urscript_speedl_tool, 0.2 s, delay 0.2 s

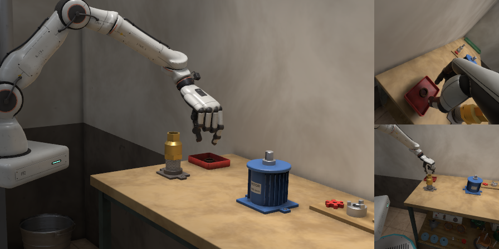R 78 486 2168, 1 100 0, 77 -1 -63, 26, tips 21 33 176, 22 100 178, 9 61 100, -14 58 88, -31 56 79. Base. Camera 585, 0 20 98, 100 -2 0

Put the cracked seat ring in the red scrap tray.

speedl(in_tool([-0.084, -0.059, -0.065, 0.00, 0.00, 0.00]), a=5)
rq_move(206)
set_thumb([0.000, 0.000, 0.000])
set_index([0.000, 0.000, 0.000])
set_middle([0.001, -0.002, 0.006])
set_ring([0.000, -0.001, 0.005])
set_little([0.000, 0.000, 0.008])
set_base([0.000, 0.000, 0.00])
